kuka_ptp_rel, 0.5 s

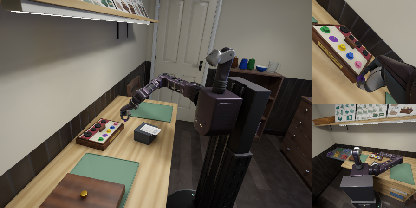R joints 92 70 -104 117 48 -69 80, 490 -300 82, 0 0 -100, 93 -37 0, 7, tips 13 25 105, 13 53 106, 6 37 56, -8 34 50, -18 34 45. Torso joints 656. Base. Camera 566 743 669, -24 -88 -41, -97 22 8

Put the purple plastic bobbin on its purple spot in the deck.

PTP_REL {A1 -2.08, A2 -21.27, A3 2.70, A4 -19.05, A5 3.10, A6 -1.16, A7 1.68}
GRIP(0.0)
